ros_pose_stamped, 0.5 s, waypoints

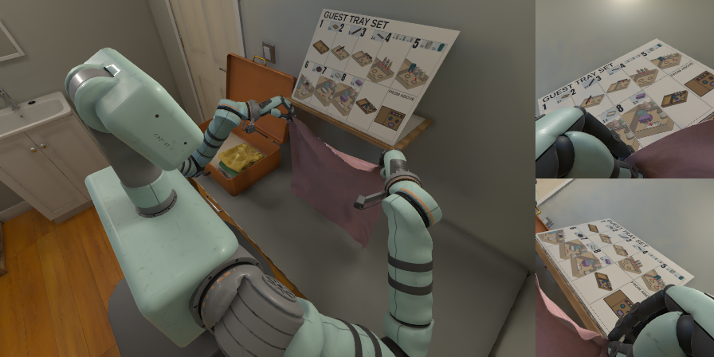R 489 -167 400, 52 37 -77, 63 44 64, 0, tips 14 37 102, 19 48 105, 4 44 104. L 490 160 399, 61 -39 -69, -73 6 -68, 0, tips 11 -33 106, 18 -43 106, 6 -42 106. Base. Camera 8 -339 836, 41 56 -72, 76 -64 -7
right_pose: {position: {x: 0.4893, y: -0.1666, z: 0.4000}, orientation: {x: 0.433, y: 0.834, z: 0.304, w: 0.154}}
right_gripper: {position: 0.0000}
right_thumb: {thumb_x: 0.0140, thumb_y: 0.0365, thumb_z: 0.1023}
right_index: {index_x: 0.0188, index_y: 0.0475, index_z: 0.1048}
right_middle: {middle_x: 0.0037, middle_y: 0.0440, middle_z: 0.1045}
left_pose: {position: {x: 0.4902, y: 0.1604, z: 0.3989}, orientation: {x: -0.574, y: 0.718, z: -0.373, w: 0.126}}
left_gripper: {position: 0.0000}
left_thumb: {thumb_x: 0.0115, thumb_y: -0.0331, thumb_z: 0.1060}
left_index: {index_x: 0.0175, index_y: -0.0430, index_z: 0.1057}
left_middle: {middle_x: 0.0059, middle_y: -0.0417, middle_z: 0.1060}
base: {forward: 0.0000, left: 0.0000, turn_left: 0.000}

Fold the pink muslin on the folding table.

right_pose: {position: {x: 0.4834, y: -0.1667, z: 0.4025}, orientation: {x: 0.433, y: 0.834, z: 0.305, w: 0.156}}
right_thumb: {thumb_x: 0.0143, thumb_y: 0.0484, thumb_z: 0.0972}
right_index: {index_x: 0.0172, index_y: 0.0360, index_z: 0.0998}
right_middle: {middle_x: 0.0039, middle_y: 0.0405, middle_z: 0.1028}
left_pose: {position: {x: 0.4841, y: 0.1603, z: 0.4014}, orientation: {x: -0.573, y: 0.718, z: -0.375, w: 0.128}}
left_thumb: {thumb_x: 0.0150, thumb_y: -0.0589, thumb_z: 0.0960}
left_index: {index_x: 0.0163, index_y: -0.0273, index_z: 0.0984}
left_middle: {middle_x: 0.0044, middle_y: -0.0330, middle_z: 0.1012}
base: {forward: -0.0924, left: 0.0000, turn_left: 0.002}
